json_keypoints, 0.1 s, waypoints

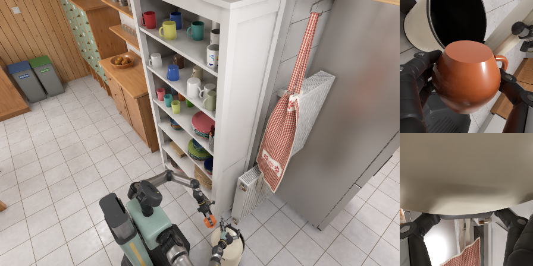R 516 -333 561, 92 28 -28, -29 96 -1, 56, tips 0 -42 145, 23 100 131, 0 32 146, -23 100 131. L 440 -167 497, -2 -71 -70, -38 -64 67, 83, tips 0 51 144, 23 -41 146, 0 -50 146, -23 -46 147. Camera -90 -735 2205, 44 57 -70, 79 -61 -1
{"right": {"points": [405.4, -366.5, 594.8, 526.6, -369.2, 561.1, 504.4, -297.0, 560.2], "thumb": [0.0, -41.6, 145.2], "index": [23.0, 99.8, 131.4], "middle": [0.0, 31.6, 146.3], "ring": [-23.0, 99.9, 131.2]}, "left": {"points": [442.5, -80.9, 580.7, 419.8, -199.6, 531.1, 459.3, -133.6, 462.4], "thumb": [0.0, 50.7, 144.4], "index": [23.0, -41.1, 146.5], "middle": [0.0, -50.1, 146.4], "ring": [-23.0, -46.4, 146.5]}}

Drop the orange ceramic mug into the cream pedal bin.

{"right": {"points": [366.1, -376.6, 604.9, 489.6, -376.8, 583.9, 468.6, -308.2, 582.5], "thumb": [0.0, -36.6, 144.7], "index": [23.0, 99.7, 131.5], "middle": [0.0, 30.8, 146.4], "ring": [-23.0, 100.3, 131.5]}, "left": {"points": [442.4, -80.3, 580.9, 422.6, -194.6, 527.1, 456.5, -138.4, 467.9], "thumb": [0.0, 12.4, 137.8], "index": [23.0, -19.3, 142.6], "middle": [0.0, -27.3, 145.4], "ring": [-23.0, -22.5, 143.6]}}
